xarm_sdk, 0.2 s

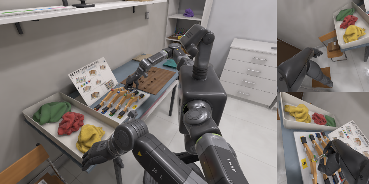R 403 -266 169, 0 0 -100, 94 33 0, 10, tips 17 29 107, 18 64 108, 7 43 74, -10 40 66, -21 39 59. L 354 382 294, 0 0 -100, -100 0 0, 96, tips 15 12 123, 21 -106 124, 4 -106 125, -13 -107 122, -28 -104 102. Base. Camera 186 653 806, 15 -81 -57, -98 -18 0
right.set_servo_cartesian([402.6, -266.2, 169.5, -179.8, 0.2, 109.3])
right.set_gripper_position(88)
right.move_thumb(17.1, 29.0, 106.6)
right.move_index(17.7, 64.5, 107.6)
right.move_middle(6.6, 43.5, 74.1)
right.move_ring(-9.6, 39.9, 65.7)
right.move_little(-21.2, 39.4, 59.5)
left.set_servo_cartesian([354.5, 381.5, 294.1, 179.9, -0.1, -90.0])
left.set_gripper_position(850)
left.move_thumb(15.1, 12.0, 123.1)
left.move_index(21.1, -105.7, 124.2)
left.move_middle(4.0, -106.2, 125.3)
left.move_ring(-12.5, -106.9, 121.5)
left.move_little(-28.1, -104.4, 102.2)
base.move(0.0, 0.0, 0.0)

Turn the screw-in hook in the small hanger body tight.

right.set_servo_cartesian([402.2, -265.8, 169.7, -179.8, 0.2, 87.6])
right.set_gripper_position(86)
right.move_thumb(18.1, 29.3, 106.4)
right.move_index(17.6, 64.2, 107.4)
right.move_middle(6.6, 43.6, 73.7)
right.move_little(-21.5, 39.9, 58.8)
left.set_servo_cartesian([354.7, 381.7, 294.0, 179.9, -0.1, -90.0])
base.move(0.0, -0.2, 0.0)
